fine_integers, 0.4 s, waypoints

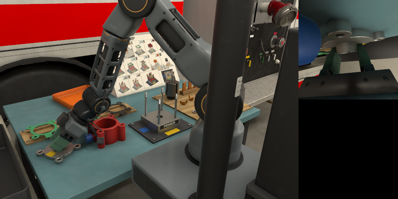R 426 315 27, 24 67 -70, -94 34 -1, 40. Base. Camera -285 495 466, 73 -56 -39, -61 -79 1
42637,31480,2750,-13988,19791,5826,3952,0,0,0

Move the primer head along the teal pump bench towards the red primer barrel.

42653,31465,2516,-13968,19812,5858,5350,1,0,0
